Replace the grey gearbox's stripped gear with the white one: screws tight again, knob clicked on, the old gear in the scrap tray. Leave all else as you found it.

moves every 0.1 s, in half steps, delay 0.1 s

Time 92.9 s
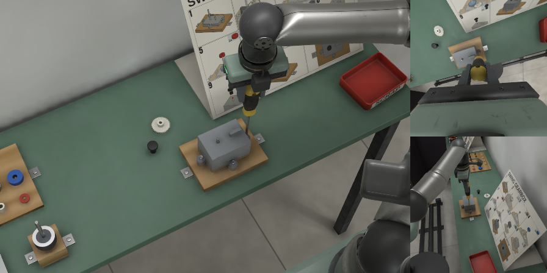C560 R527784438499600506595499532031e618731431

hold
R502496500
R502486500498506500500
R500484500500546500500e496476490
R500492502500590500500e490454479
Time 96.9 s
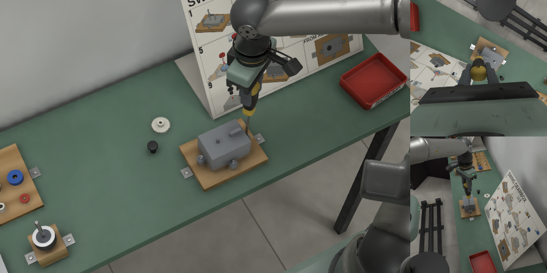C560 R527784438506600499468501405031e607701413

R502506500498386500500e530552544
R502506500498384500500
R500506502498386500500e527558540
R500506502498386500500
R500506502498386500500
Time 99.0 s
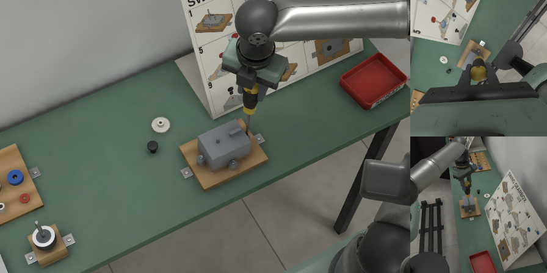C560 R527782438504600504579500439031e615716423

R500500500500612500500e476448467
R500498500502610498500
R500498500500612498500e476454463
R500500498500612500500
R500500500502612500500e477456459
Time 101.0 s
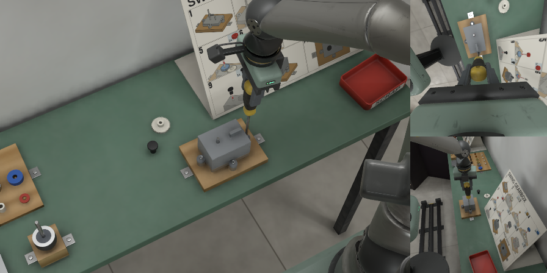C560 R527784438495600498453500589032e588681385

R502506500498390500500
R502506500498386500500
R502506500498386500500e535530553
R502506500498384500500
R502506500498386500500e537538555
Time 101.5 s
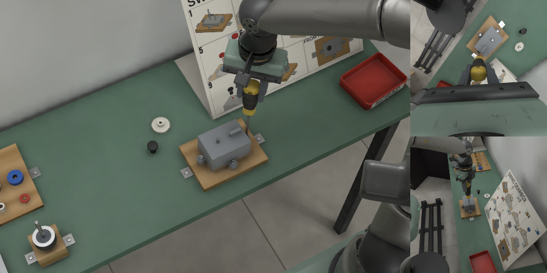C560 R527784438500600494400500503031e597688397

R502506500498386500500
R502506500498386500500e535544553
R502506500498386500500
R502506502498386500500e531546550
R502506502498386500500
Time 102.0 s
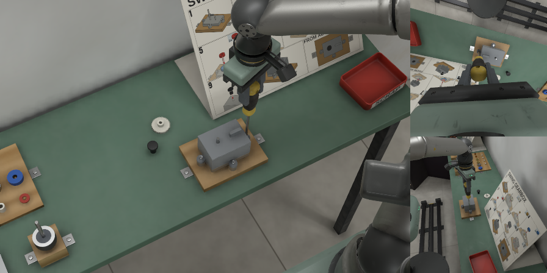C560 R527784438506600497449501414031e605698410

R502506502498386500500e528550546
R500506500498384500500
R500506502498384500500e527554542
R500506500498386500500
R500506500498386500500e527560538
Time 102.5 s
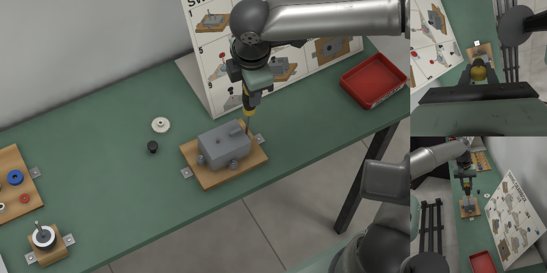C560 R527784438506600504551500414031e612711421

R500506500498386500500
R500506502498386500500e526564536
R500506502498386500500
R500506502498386500500
R500506500498394500500e517562528
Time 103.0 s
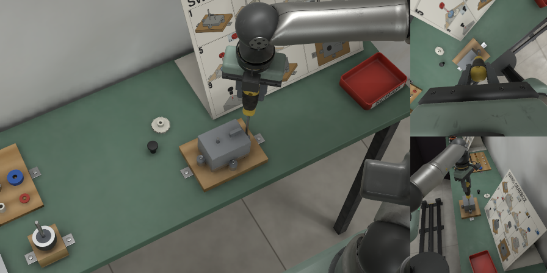C560 R527784438501600507600499503031e617726429

R500506500498432500500
hold
hold
hold
R502496500
R502486500498506500500
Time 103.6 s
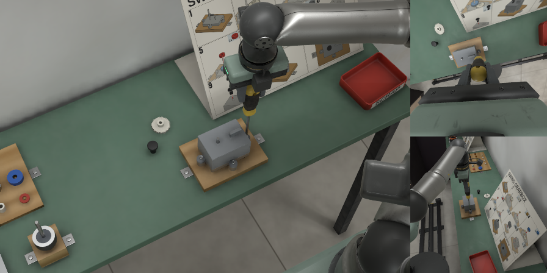C560 R527784438499600506595499532031e618731431

R500484500500548500500
R500492502500594500500e490450477
R500498500500614500500e487444472
R502500500500618500500
R500498500502618500500e480440465
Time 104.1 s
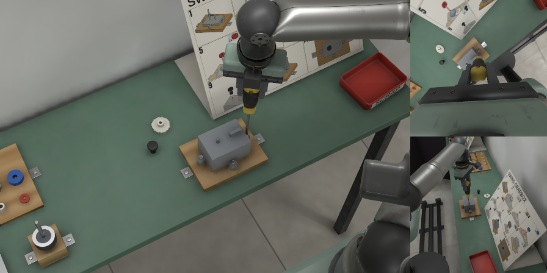C560 R527782438502600505593500463031e615718424

R500498500502616500500
R500500500500616500500e478448465
R502500498500618500500
R502500500500618500500e475450462
R500498500500618500500
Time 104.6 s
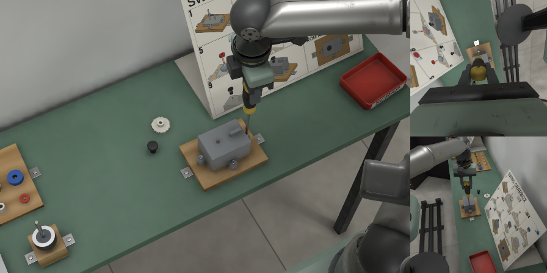C560 R528782438507600500507500400031e609703414

R500500500500616500500e473456458
R500500500500616500500
R500500500500616500500e472460454
R498500500500610500500
R498510500500568500500
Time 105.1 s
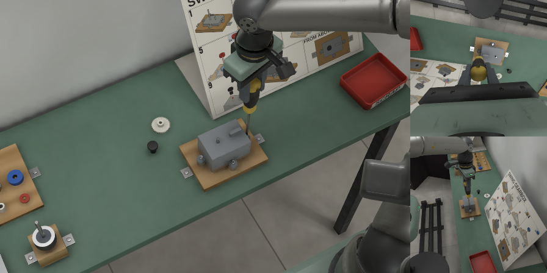C560 R527782438503600494414500449031e600691402

R500518500500516500500
R502514500500460500500e514520524
R502506500500420500500e525532538
R502508500500404500500
R502508502500400500500e527538542
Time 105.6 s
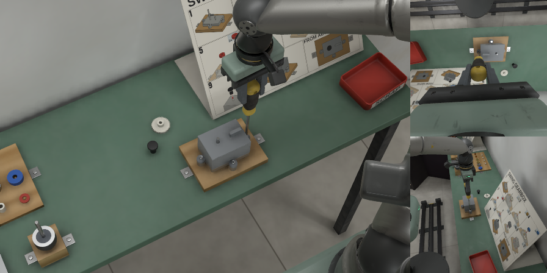C560 R527784438504600495426500433031e603695407

R502508502500400500500e528544544
R500508502498400500500e525544542
R500508502498400500500e525544538
R500508500500398500500e524546537
R502508500500398502500e526548536
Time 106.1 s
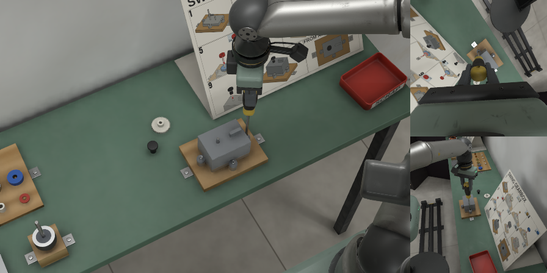C560 R527784438507600501509500400031e609706417

R500508502498400502500e526548534
R500508502498400500500e522550533
R500508500498406500500e521550531
R500508500498442500500e515534520
R500508500498478500500
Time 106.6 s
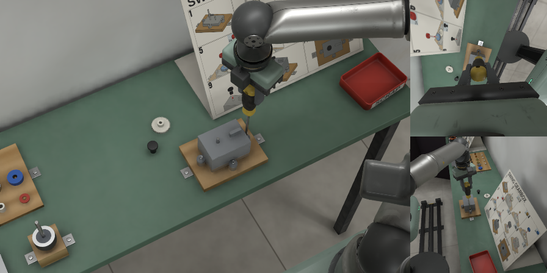C560 R527784438504600506583500444031e614717424

R500508500
hold
R500504500498500500490
R500494500
R500478500
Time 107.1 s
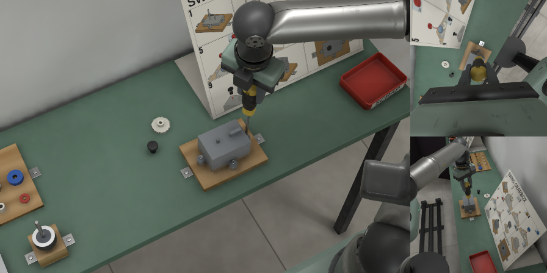C560 R527783438504600505585499447031e614717424

R500454500
R498440500
R483436495501506496500e474474490
R464442490501514492500
R435468485501526484500
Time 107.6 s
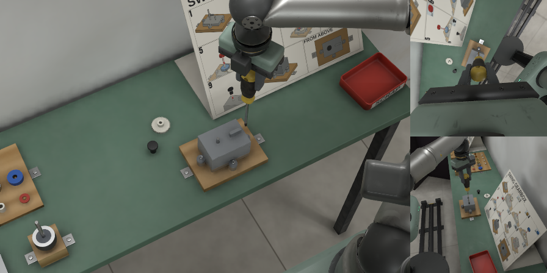C560 R523768437507600505582497443031e609710421

R411490478504534477500
R398502474508536476500e352476500
R400506472511538478500e354496502
R405518475511536478500e358514499
R407530475511534478500e361526495
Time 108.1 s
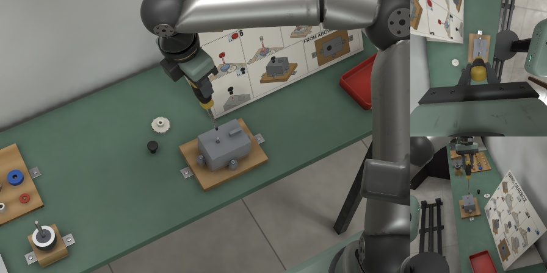C560 R497769430530595505555486418031e570706421

R411544476513532480500e365526480
R413552476513530480500e370532473
R417558475513530482500e375542466
R421562479515528481500e377548458
R423562478517526481500e380558451
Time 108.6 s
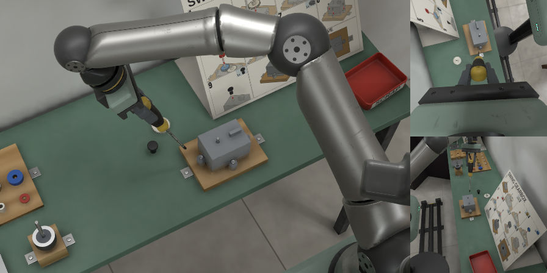C560 R474783424550587503526489404031e533717413

R421564479517524481500e383570442
R430562479515522483500e393578441
R440554484514518486500e414580445
R466544491509510492500e448556468
R488536498
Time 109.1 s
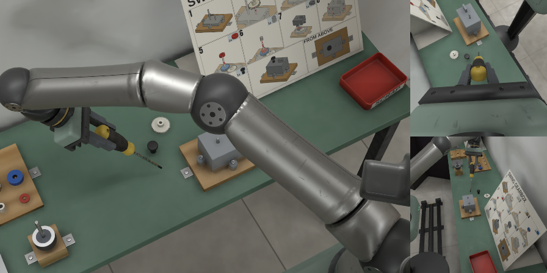C560 R457799419563578504507500400031e508736399

R490526500499498506500
R479522495496494513500
R468530491493490519500
R462536490490488524500
R460544488488490528500
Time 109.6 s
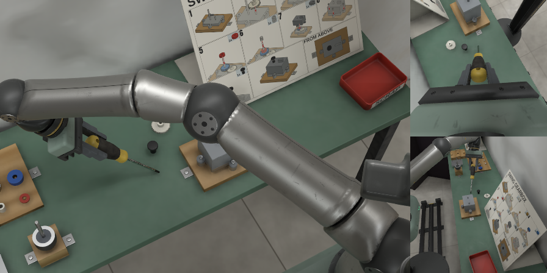C560 R451806418554584504513497401032e507739399

R459550486487490531500
R463552486485492529500
R465558484483492529500
R471560483483494529500
R477558484483498529500
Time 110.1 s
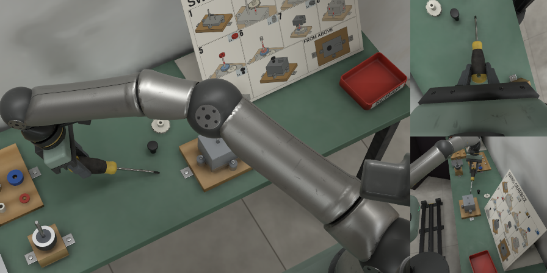C560 R442820413533594496522488403032e509741404

R481556485484500527500
R488550486486500525500e527510540
R492542489487502520500
R495532495490502516500
R497520496493500509500
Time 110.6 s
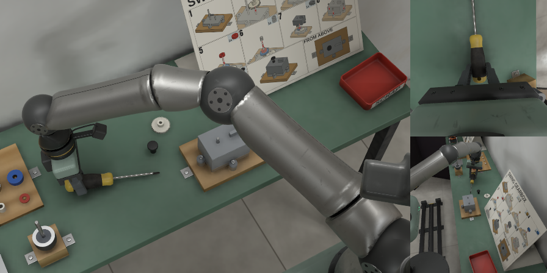C560 R439832410516597484524481405032e514744412

hold
R500504500499500504500
hold
hold
R500504500498500502511
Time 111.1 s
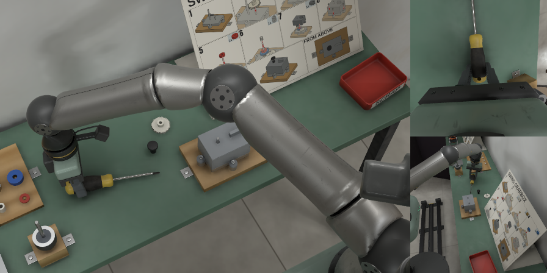C560 R439832410515597483524480405031e515744412

hold
hold
R498504500500500502500
R498502500
R498490500
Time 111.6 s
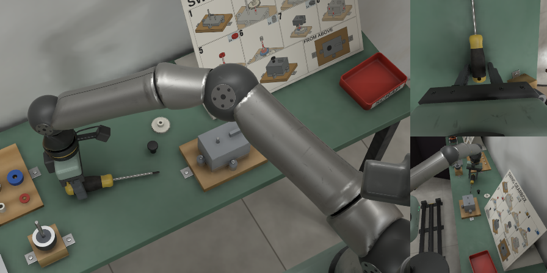C560 R439833410514598483524480405042e515744413

R500474500
R500460500
R504454501500504500500
R526444508506526497500
R554440517509552494496
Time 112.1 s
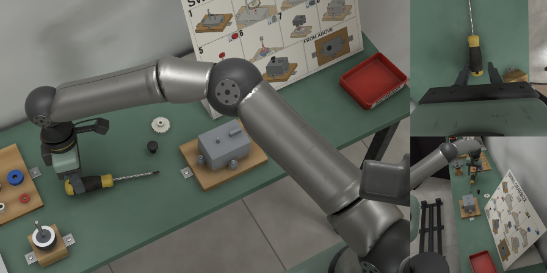C560 R441822411513598484516482403042e519735413

R577456524513574492500
R590478528514588489500e569416503
R594484527514596489500e570418494
R596484527515596491495e566420481
R596484529515596491500e562424471
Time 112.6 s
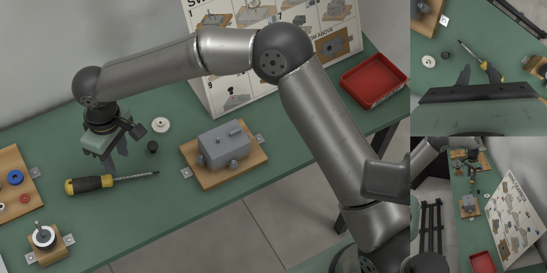C560 R465814418509599488438496421033e537712411

R596484529513596494500
R596484529511596494500
R596484527512596496496
R594486527512596496500
R596486529510598496500
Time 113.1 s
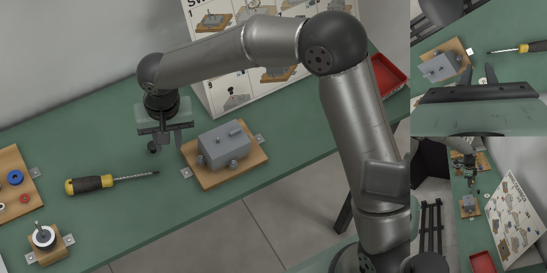C560 R491810425505600494400505502029e552694399

R594488529508598499500
R594490527508596501500e542466463
R589492526508588501500e539472467
R579496523506578501500
R558498517504560501500
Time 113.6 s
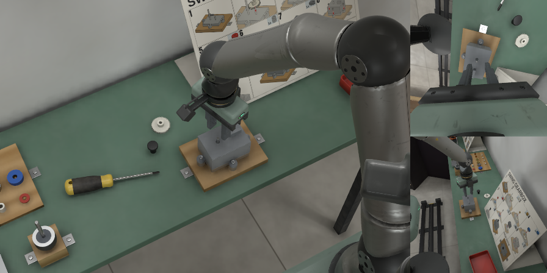C560 R516808433501600499437501578029e563685389

R536498512502538500500
R517498505500518500500
R504500501
hold
hold
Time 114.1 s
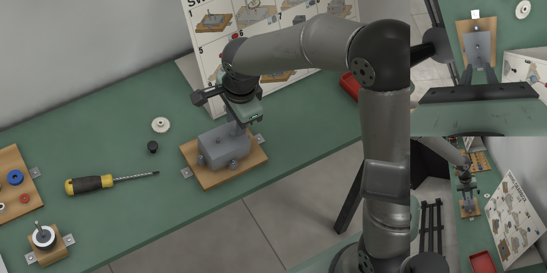C560 R521807434500600500453500588029e564684388

hold
R500514500
R500530502
R500536502
R500530500502498500500
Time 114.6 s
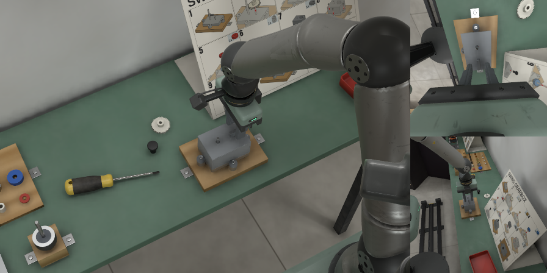C560 R521813435500600499452500588029e562686391

R500518500
R500506500500500500500
hold
hold
R500500500500500500471
hold
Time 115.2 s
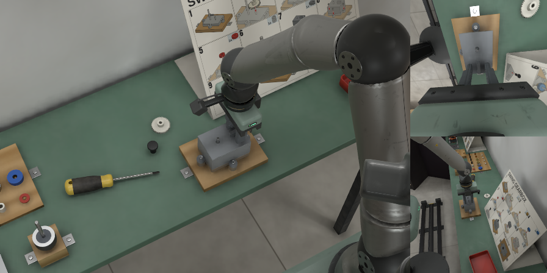C560 R521815434500600500452500588029e561687392

hold
hold
R500498500
R500494500
R500490500
hold
